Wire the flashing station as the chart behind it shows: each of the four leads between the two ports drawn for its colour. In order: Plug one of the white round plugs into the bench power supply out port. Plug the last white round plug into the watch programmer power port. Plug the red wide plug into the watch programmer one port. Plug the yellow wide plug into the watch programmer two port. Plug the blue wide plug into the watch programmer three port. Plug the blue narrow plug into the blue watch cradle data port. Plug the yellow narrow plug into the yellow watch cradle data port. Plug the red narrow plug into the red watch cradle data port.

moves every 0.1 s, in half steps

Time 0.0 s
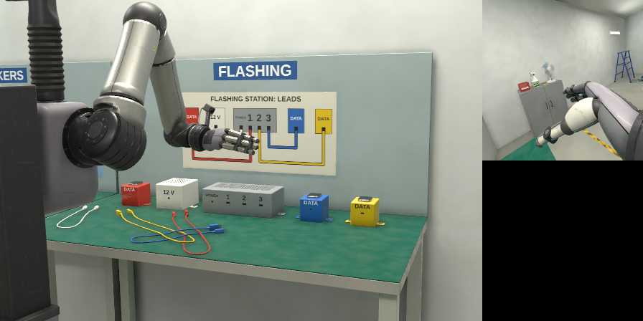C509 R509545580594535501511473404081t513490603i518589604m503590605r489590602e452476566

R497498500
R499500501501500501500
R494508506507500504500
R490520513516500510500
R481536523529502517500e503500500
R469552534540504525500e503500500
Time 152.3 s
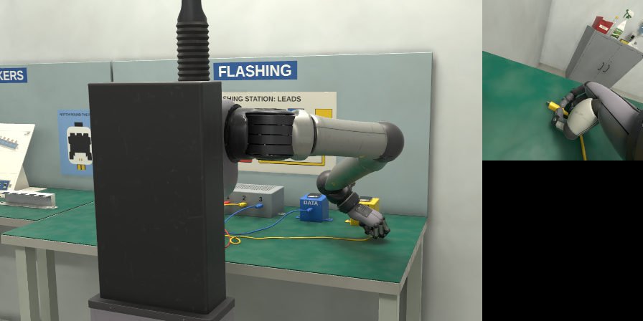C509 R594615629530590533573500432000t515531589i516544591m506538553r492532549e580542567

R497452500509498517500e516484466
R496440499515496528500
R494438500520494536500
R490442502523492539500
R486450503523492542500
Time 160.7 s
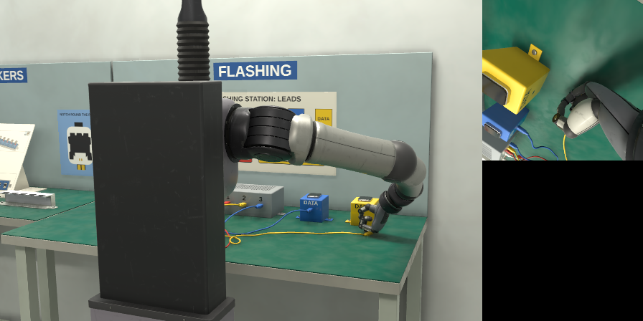C509 R583607647428511568509599494000t516534588i517540588m506538553r492532549e584551553

hold
hold
R494496492496502493500t500504498i501496497m500499507r500501505
R491494486491502486500t498488503i497520504
R491490483484506476500t499487503i497522504
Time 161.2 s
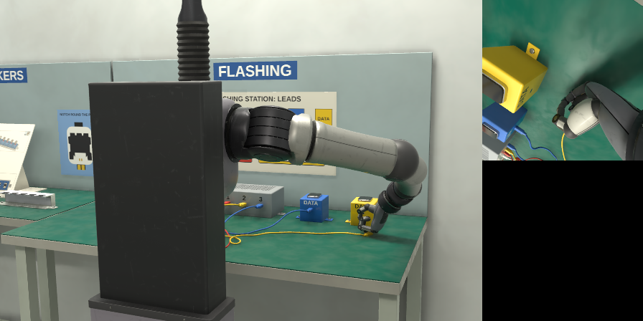C509 R583607646429514569512599492000t515532588i517542588m506536557r492532552e584550551

R493488487480508469500t499489503i497518504r500502503
R494490489475508462500t500495501i499508501m499500503e508466483
R493490490475508459500t500499500
R491486494474508458500i500498500
R490484493474510458500i500497500m500500501
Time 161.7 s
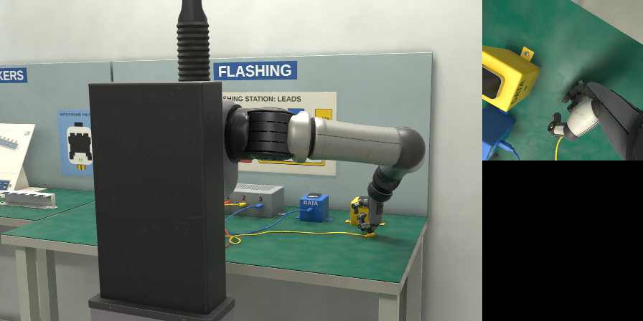C509 R582606643439542567535590475013t514522591i514560592m505536562r492534555e586543548

R490484493474510458500t500501500
R490486493474510458500i500498500
R490486493474510458500i500498500
R491484494474510458500t500501500
R490482493474510458500
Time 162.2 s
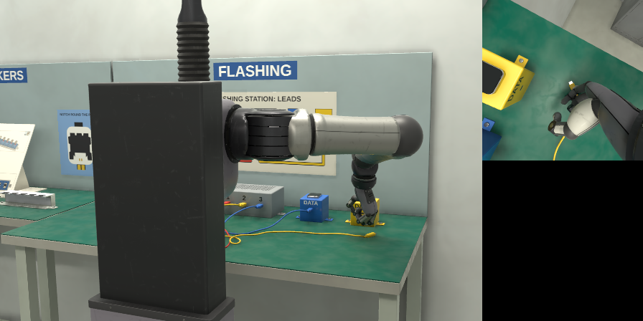C509 R581604642460569560557570457010t514523591i514556592m505536562r492534555e586537553

R490484493474510458500
R489484492474508458500
R489484492474508458500
R489484492474510458500
R487484493474510458500
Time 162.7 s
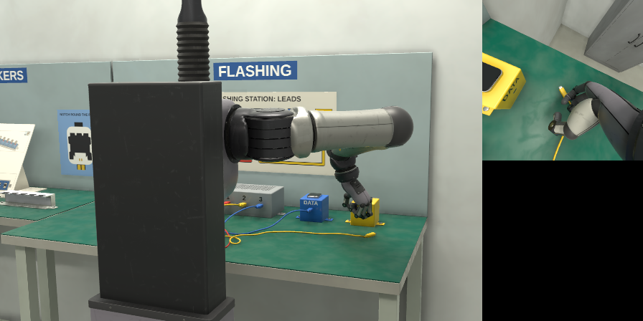C509 R580602640484586549570545444010t514524591i514556592m505536562r492534555e583533562

R486484492473510459500e474492558
R487484493473510459500e471494558
R487484490473510459500e468496558
R489484492475508459500e467498557
R490488493481506471500
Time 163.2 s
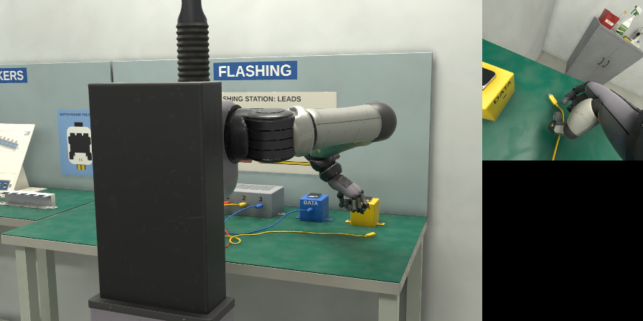C509 R579599637516594530573508433010t514524591i514556592m505536562r492534555e577532574

hold
hold
hold
hold
R497498500
Rt499491500i499508499
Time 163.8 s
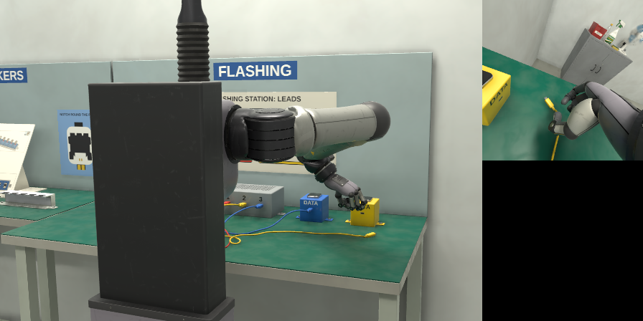C509 R578598637524594525573500431010t514524591i514556592m505536562r492534555e575532577

Rt498484503i498517503
Rt498484503
Rt499489503
hold
hold
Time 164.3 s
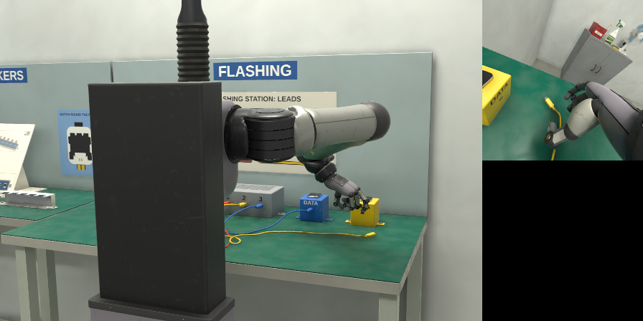C509 R578598637523594525573500431036t513506594i512573595m505536562r492534555e575532577

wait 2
R499486499t500507496i501492496
R497472497501504499500t501512496i501488496
R497454492503510497500i501489497e501474496
R497446486504518496500t501511499i501493500e497462500
R500462472504528493500t501508500i501495500e497460497
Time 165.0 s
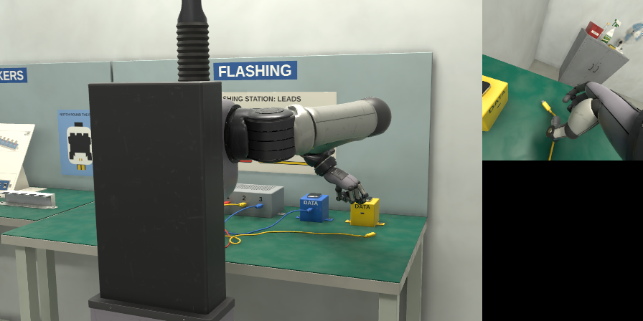C509 R578592636526593525570500428018t514518591i514561592m505536562r492534555e576528576

R502488463506534491500i501495500e496474501
R509526462506536491500t499497500i500497499e493486507
R518554470506534491500t500505497i502488495m500500498r500500498e490506516
R520566483504528493500t500500499i500499500m500501500r500499500
R518566493503520494500t501502500i500500501m500500501
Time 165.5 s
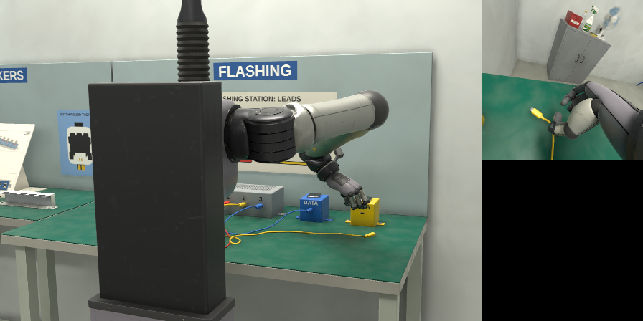C509 R581597629536591521551500414007t514524589i515551589m505536561r492534554e574526578

R517554500503514497500i499505502r500500501
R514542503501510499500
R509524503501506499500
hold
hold
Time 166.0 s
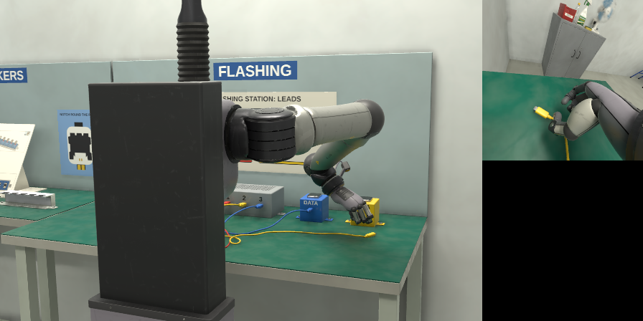C509 R584605630539590520544500410010t515523590i515556591m505536563r492534555e573531581

hold
hold
R506510506
R516524510500498500500
R521538512500496500500
R521546512
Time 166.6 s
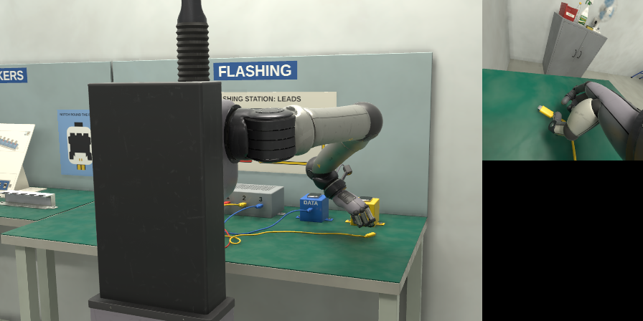C509 R586609631539590520545500411010t515523590i514556591m505536563r492534555e572533582

R514544508500496500500
R507536504
R501520501
hold
hold
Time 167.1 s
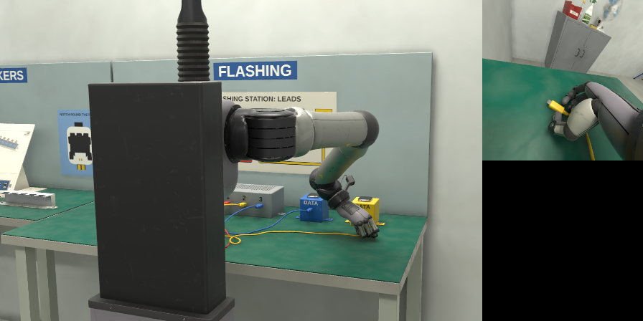C509 R589616632538590520547500412010t515523590i514556591m505536563r492534555e570537583

hold
Rt500504500i500496500
Rt500505500
Ri501496500
Ri501495500
hold
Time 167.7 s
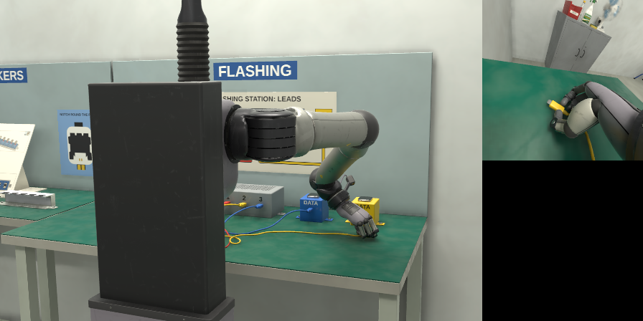C509 R589616632538590521547500412003t515528591i515551591m505536563r492534555e571537583

Rt500501500i500495500
Rt500497500i499500500
Rt501507495i502492495m500500498r500500499
Rt502518489i504482488m500500497r500500497
Rt503524484i505478483
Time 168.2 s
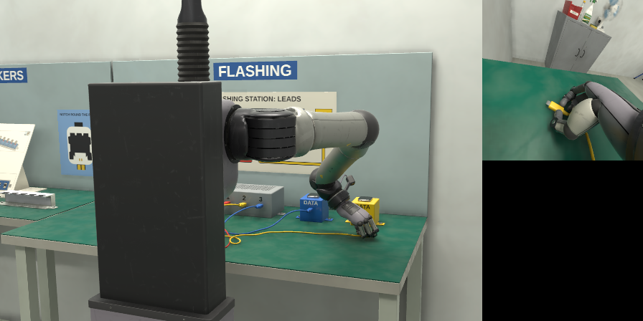C509 R589616632538590521547500412002t515528590i516549592m505536561r492534554e571537583

Rt503524484m500500497
Rt504525483i505477482m500500497r500500498
R497500500t504525482r500500498
Rm500500497r500500498
Rr500500498
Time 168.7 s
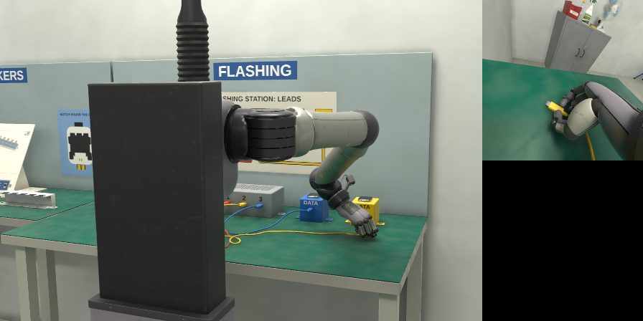C509 R589615632539590521547500412002t515528591i516548592m505536557r492534551e571537583

hold
Rt504525481m500500498r500500498
Ri505477481r500498499
hold
hold
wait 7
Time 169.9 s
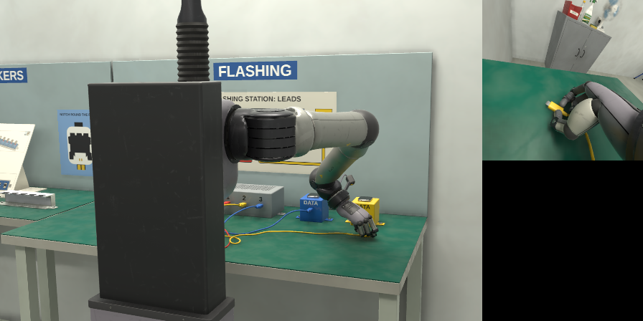C509 R589615632538590521547500412002t515528591i516548592m505536554r492532549e571537583

R497486500
R497468500500496500500
R496442499500488500500
R493424499500478500500
R486418500500466500500
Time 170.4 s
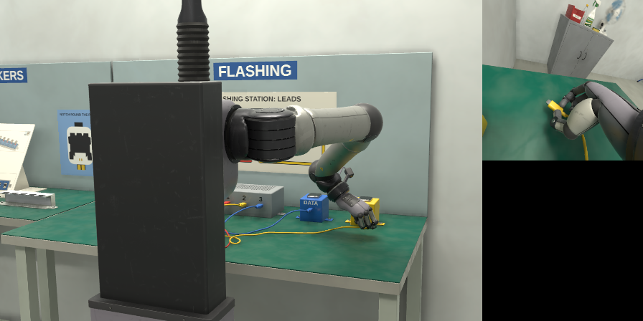C509 R588608632537590523552500414002t516527592i516547592m505536554r492532549e573532581

R480422503500458500500
R475442509499452501500
R475464514499450501500
R479494527499450501500
R485516536500452500500
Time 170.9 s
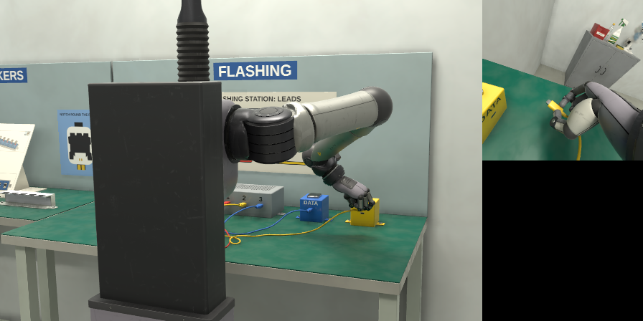C509 R584598635527590533576501436002t516527592i516547592m505536554r492532549e576523575

R495532545500454500500
R502540549500460500500
R508538544500470500500
R509530537500480500500
R507518524500488500500
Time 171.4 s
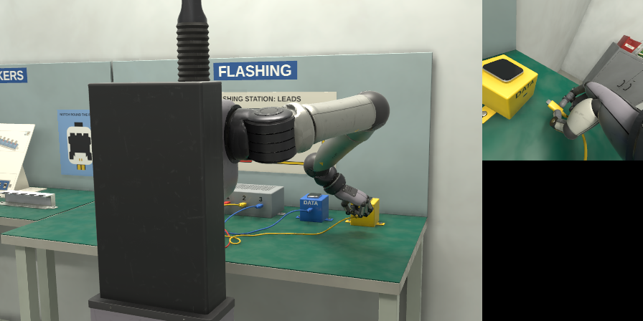C509 R584605644518591538591500457002t516527592i516547592m505536554r492532549e575526577

R503508514
hold
hold
hold
hold
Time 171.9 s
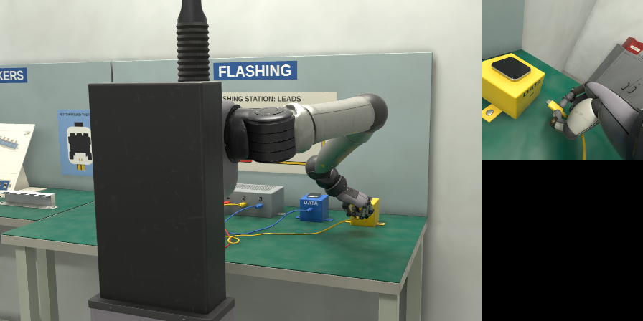C509 R585606646516591539592501460002t516527592i516547592m505536554r492532549e574527578

hold
R502498510500486500500
R507500521501474501500e510504487
R512500528501474501500
R512498528
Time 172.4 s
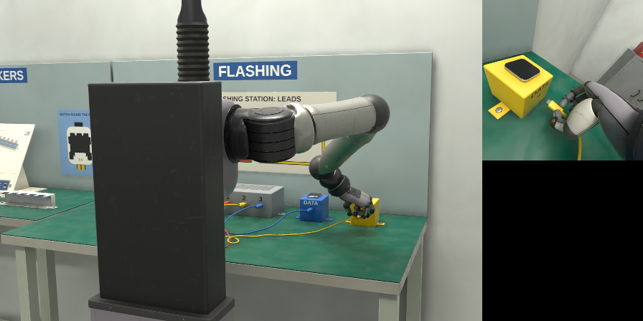C509 R586607649511591541596501470002t516527592i516547592m505536554r492532549e575527577

R509498525
R506498523500498500500
R504498518
R504498515
R503498511
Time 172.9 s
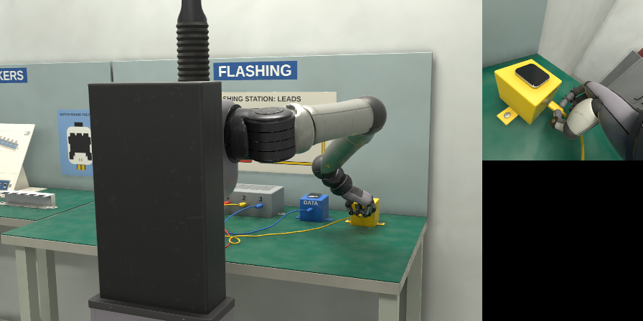C509 R588607653510591541596502472002t516528592i516547592m505536554r492532549e574528579

R502496510
R500496511500502500500
hold
hold
hold
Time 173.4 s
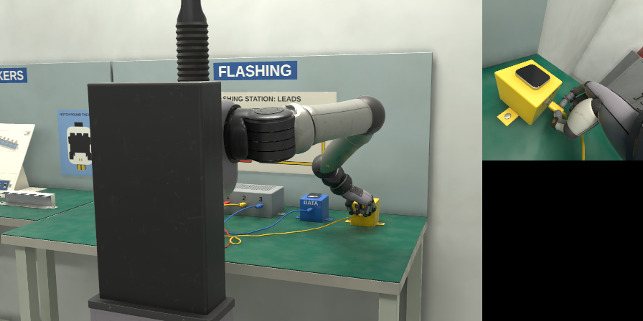C509 R588607654510591540596502471002t515528592i516547592m505536554r492532549e573529580

hold
R500498511
R502498516
R502496518501502499500
R502496524501504499500
R502496527
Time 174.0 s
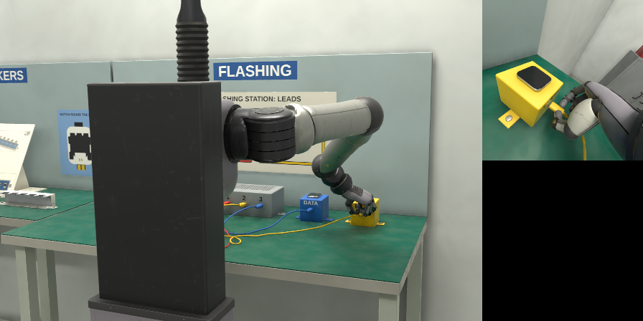C509 R588606655512591540595501470002t514528592i516548592m505536554r492532549e572529581

R502498527500504500500
R500498523
hold
hold
hold
R497498506503496500500
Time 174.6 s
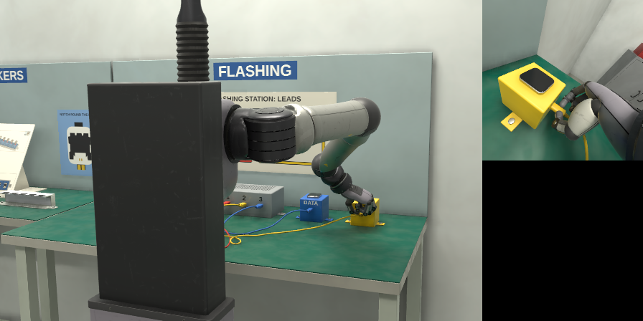C509 R589607656512591539595501468002t512528592i515548592m505536554r492532549e571530583

R494498497503494500500
R494498492
R493498490500494500500
R493498490
hold
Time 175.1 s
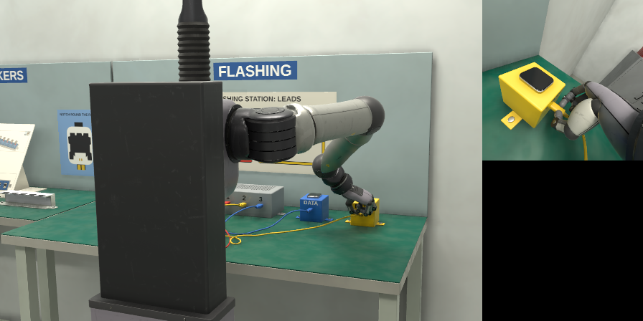C509 R589607655511591541596502471002t514528592i516548592m505536554r492532549e573528581

hold
hold
hold
hold
hold
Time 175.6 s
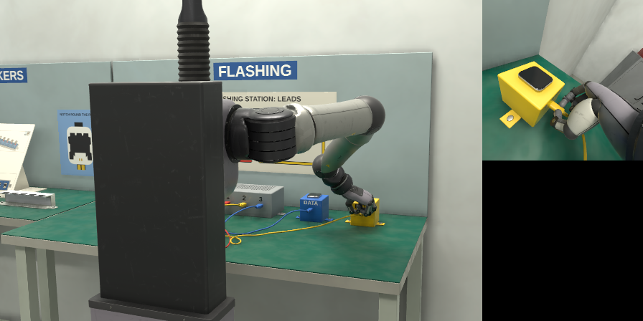C509 R588607655510591541596502472001t516528592i516548592m505536554r492532549e573528580

hold
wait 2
R496496499t502521485i504481485
Rt501509495i502492495
R497496500t500499500i500501500
Rt500498500i499502500
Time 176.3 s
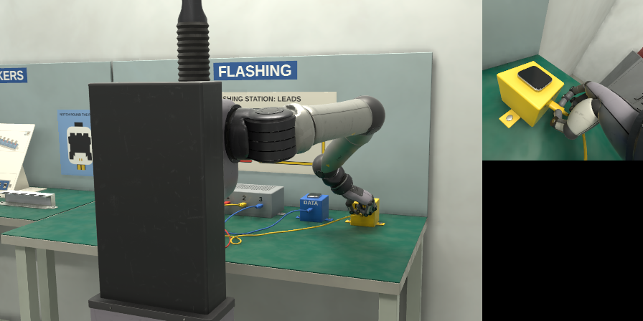C509 R588607655510591540596502472002t516528591i517548593m505536554r492532549e573528580

R496486496t500496500i499503500
R493474487t500495500i499504500
R491458475t499493499i499508499m500500503r500501503
R490446465500498500500t499496499m500500505r500501504
R484438451500488500500i499504499m500500505
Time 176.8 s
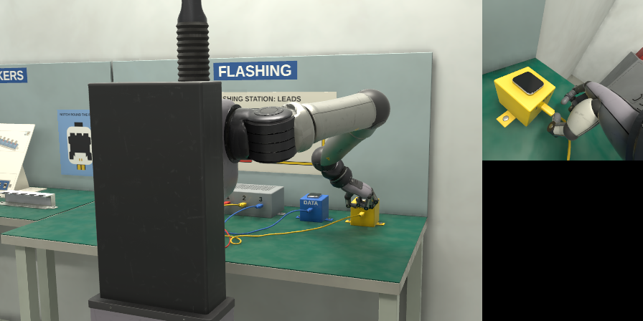C509 R587600651510591541596502472013t515521590i515556592m505536558r492533552e575525577

R479438438501480499500t500501500m500500505r500501504
R474450430501474499500t500501500e538472412
R469464428501474499500m500500503e536486412
R471480435500476500500
R474492447500480500500
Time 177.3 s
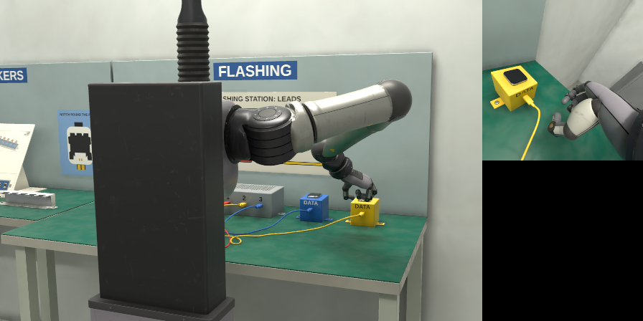C509 R582592637504590543599501489012t515522590i514557592m505536562r492534555e582519560

R483498466
hold
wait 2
R499498499
hold
B500502500
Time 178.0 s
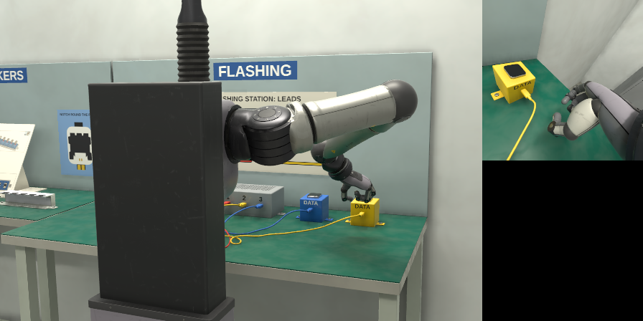C509 R581592634502590543600501493012t515522590i514557592m505536562r492534555e584519555

B500508500
B500517500
B500526500
B500535500
B501543501
